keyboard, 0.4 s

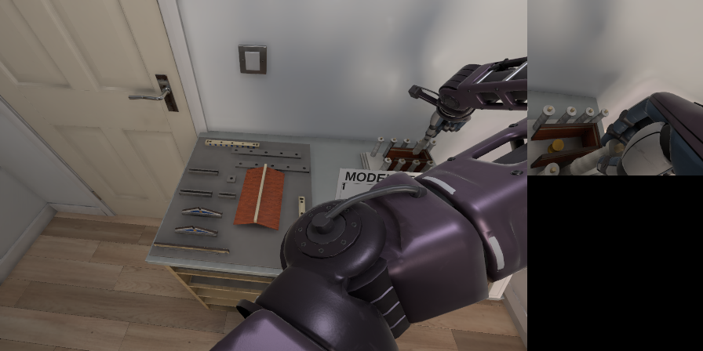R 437 397 470, 0 100 2, 76 -2 65, 9, tips 12 28 105, 20 49 105, 5 50 105, -8 34 53, -18 33 48. Base. Head -56 50. Camera 614, 0 77 64, 100 0 0

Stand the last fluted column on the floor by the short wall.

> d86 f11 s12 e13 l2 x9
